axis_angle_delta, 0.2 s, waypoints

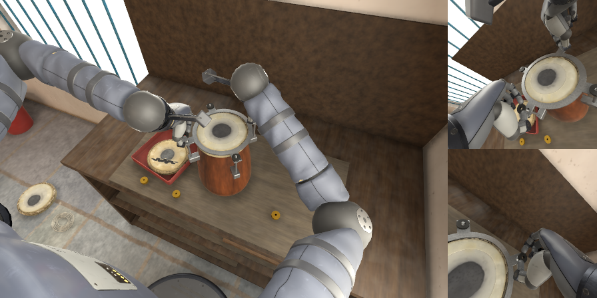R 614 -63 291, 1 -1 -100, 100 0 1, 9, tips 18 28 107, 18 61 108, 6 44 68, -10 41 61, -21 40 55. L 468 79 291, 1 0 -100, -96 -27 -1, 8, tips 18 -29 107, 19 -61 109, 6 -45 66, -10 -42 59, -22 -40 53. Base. Camera 143 -209 789, 53 29 -80, 43 -90 -4

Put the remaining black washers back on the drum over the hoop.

right position: 0.1 0.0 -0.3; gripper: 0.6; thumb: 0.0 0.1 -0.1; index: 0.1 -0.4 -0.2; middle: 0.0 0.0 0.0; ring: 0.0 0.0 0.0; little: 0.0 0.0 0.0
left position: 0.1 -0.1 -0.3; gripper: 0.0; thumb: -0.1 -0.1 -0.2; index: 0.0 0.4 -0.2; middle: 0.0 0.0 0.0; ring: 0.0 0.0 0.0; little: 0.0 0.0 0.0
base: 0.0 0.0 0.0
